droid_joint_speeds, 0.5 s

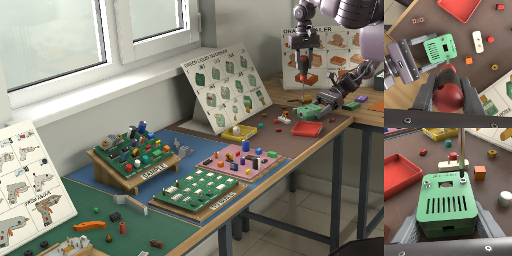R joints 61 46 -121 85 13 25 -125, 455 -68 758, 20 87 -45, 97 -23 -1, 66. L joints 105 2 -111 82 -72 18 135, 480 -41 955, -1 0 -100, 57 82 -1, 33. Torso joints 742. Base. Camera -827 1508 1478, 75 -56 -36, -62 -78 -6

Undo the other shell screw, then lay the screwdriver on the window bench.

[0.00, 0.00, 0.00, 0.01, 0.00, 0.00, 0.00, 0.49, 0.26, -0.09, -0.34, 0.08, 0.37, 0.26, -1.90, 0.79, -0.002, 0.000, 0.000, 0.000]
